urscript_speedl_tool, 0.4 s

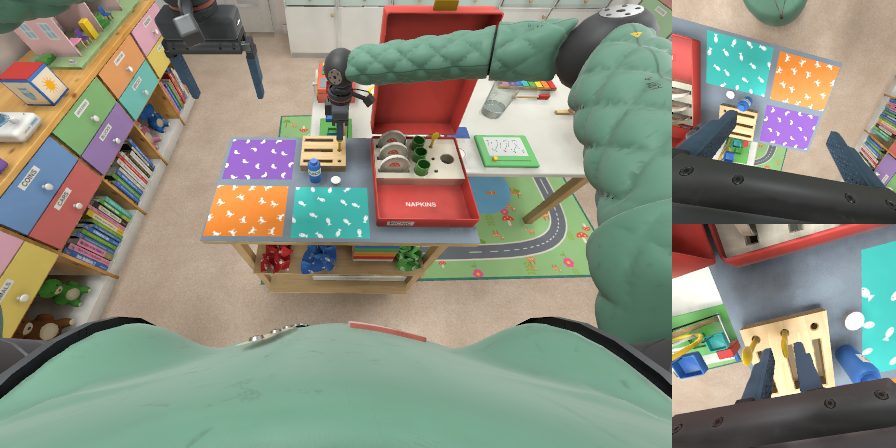R 14 589 672, 0 100 0, -1 0 -100, 25. L -201 294 448, 0 100 0, -100 0 0, 110. Base. Head 0 60. Camera 1456, 0 87 49, 100 0 0

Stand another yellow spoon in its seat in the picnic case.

speedl(in_tool([0.000, 0.003, 0.079, -0.01, 0.01, -0.02]), a=5) # right
rq_move(197) # right
speedl(in_tool([0.000, 0.000, 0.000, 0.00, 0.00, 0.00]), a=5) # left
rq_move(0) # left
set_base([0.000, 0.000, 0.000])
set_head([0.00, 0.00])
